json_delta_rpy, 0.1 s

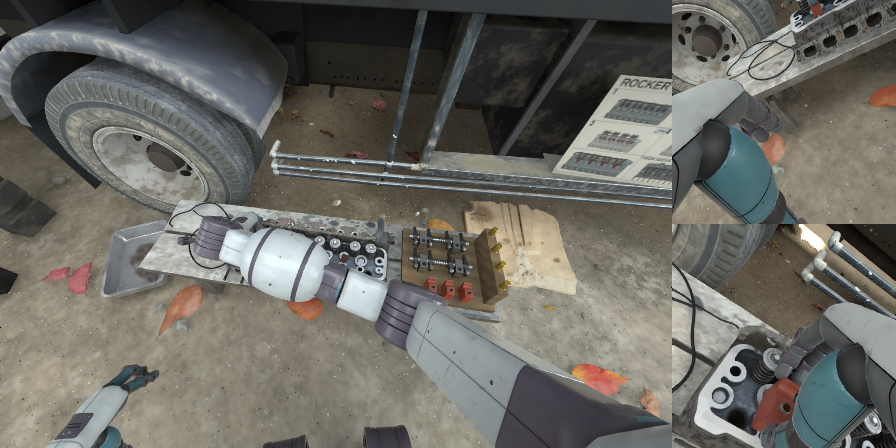R 705 221 476, 1 0 -100, 97 -24 1, 53, tips 21 20 153, 33 92 154, 8 94 154. L 282 423 493, 0 0 -100, -100 0 0, 119, tips 21 13 152, 30 -130 154, 6 -130 154. Base. Head -6 55. Camera 257 -7 1189, 57 -6 -82, -10 -100 0

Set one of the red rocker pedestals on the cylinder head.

{"right": {"grip": 0.53, "thumb": {"thumb_x": -0.1, "thumb_y": 1.5, "thumb_z": 0.0}, "index": {"index_x": 0.6, "index_y": 1.3, "index_z": 0.2}}}
